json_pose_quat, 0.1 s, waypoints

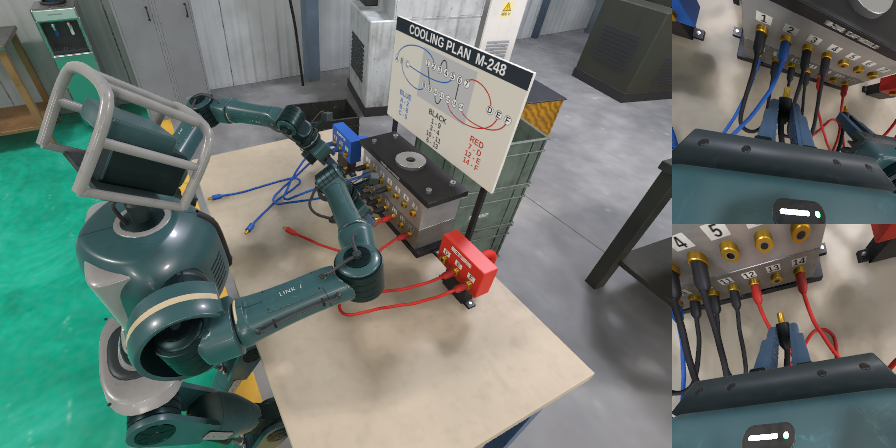R 554 28 120, 57 -1 -82, -1 -100 1, 16. L 540 203 190, 58 -15 -80, -2 -99 17, 16. Base. Camera 118 -634 808, 33 67 -67, 90 -44 1
{"right": {"position": [0.554, 0.028, 0.120], "rotation": [0.004, 0.955, -0.004, 0.296], "gripper": 0.016}, "left": {"position": [0.540, 0.203, 0.190], "rotation": [0.085, 0.949, 0.014, 0.302], "gripper": 0.016}, "base": [0.000, 0.000, 0.000]}

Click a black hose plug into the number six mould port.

{"right": {"position": [0.598, 0.028, 0.065], "rotation": [0.002, 0.954, -0.002, 0.299], "gripper": 0.000}, "left": {"position": [0.571, 0.201, 0.177], "rotation": [0.084, 0.949, 0.014, 0.302], "gripper": 0.000}, "base": [0.000, 0.000, 0.001]}
